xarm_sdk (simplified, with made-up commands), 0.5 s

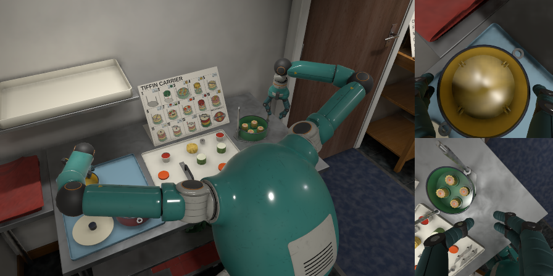R 370 -398 980, -1 0 -100, -81 -58 0, 34, tips 0 -26 145, 12 25 147, -12 26 147. L 590 470 853, 33 22 -92, 57 -82 1, 126, tips 0 91 135, 12 -89 136, -12 -91 136. Base. Camera -433 524 1844, 63 -43 -65, -57 -82 -1
right.set_servo_cartesian([369.7, -398.4, 980.1, 179.8, 0.3, -54.3])
right.set_gripper_position(229)
right.move_thumb(0.0, -26.0, 145.4)
right.move_index(11.5, 24.6, 146.5)
right.move_middle(-11.5, 25.6, 146.9)
left.set_servo_cartesian([589.8, 469.9, 852.7, 179.5, -23.6, 34.7])
left.set_gripper_position(850)
left.move_thumb(0.0, 91.0, 134.9)
left.move_index(11.5, -89.1, 136.5)
left.move_middle(-11.5, -90.8, 135.6)
base.move(0.0, 0.0, 0.0)

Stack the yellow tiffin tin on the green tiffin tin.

right.set_servo_cartesian([369.8, -398.3, 980.6, 179.8, 0.3, -54.3])
right.set_gripper_position(227)
right.move_thumb(0.0, -25.6, 145.4)
right.move_index(11.5, 24.5, 146.4)
right.move_middle(-11.5, 25.6, 146.8)
left.set_servo_cartesian([589.9, 470.0, 850.9, 179.6, -23.6, 34.7])
left.move_thumb(0.0, 78.5, 143.4)
left.move_index(11.5, -76.8, 144.7)
left.move_middle(-11.5, -76.2, 145.3)
base.move(0.0, -0.2, 0.0)
